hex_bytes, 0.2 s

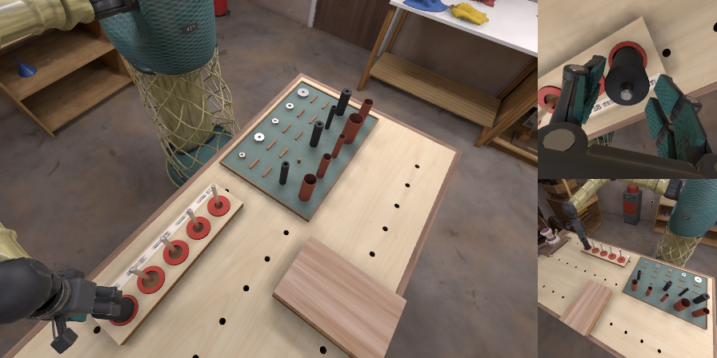R -344 644 54, 1 100 0, -99 1 -16, 58. Base. Camera 1697, 3 86 51, 100 -4 0

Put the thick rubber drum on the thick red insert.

77A7486948057FE7C77B9800800800
